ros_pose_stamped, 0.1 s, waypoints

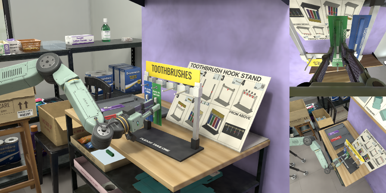R 859 -377 991, 96 23 18, -23 97 0, 22. Base. Camera 304 -1253 1350, 49 82 -29, 86 -51 0
pose: {position: {x: 0.8589, y: -0.3772, z: 0.9912}, orientation: {x: -0.075, y: 0.635, z: 0.089, w: 0.764}}
gripper: {position: 0.0216}
base: {forward: 0.0000, left: 0.0000, turn_left: 0.000}

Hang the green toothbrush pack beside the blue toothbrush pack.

pose: {position: {x: 0.8641, y: -0.3764, z: 0.9906}, orientation: {x: -0.069, y: 0.633, z: 0.087, w: 0.766}}
gripper: {position: 0.0197}
base: {forward: 0.0004, left: 0.0000, turn_left: 0.000}
